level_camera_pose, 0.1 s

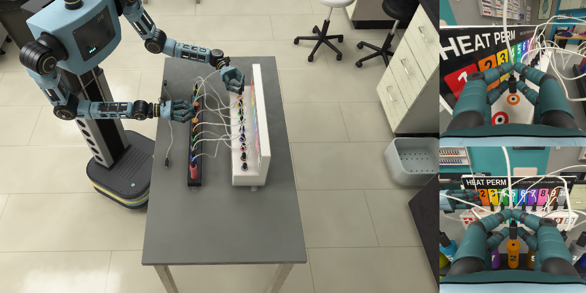R -122 1137 997, 100 3 2, 2 -1 -100, 0, tips 19 -7 129, 19 5 128, -19 13 132, -19 -12 131. L 90 1152 1153, 49 3 -87, -87 3 -49, 0, tips 18 8 130, 19 -8 129, -19 -13 132, -19 12 131. Base. Camera 1306, 0 82 58, 100 0 0
R469784499600503502502499400000t500500500i500500500m500500500r500500500 L523788538549503413413503451000t500500500i500500500m500500500r500500500 B500500500

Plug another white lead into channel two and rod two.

R470785499600501502502499400000t500512494i500483490m500472485r500527485 L523789538548506412412504452000t500489495i500516492m500524488r500478489
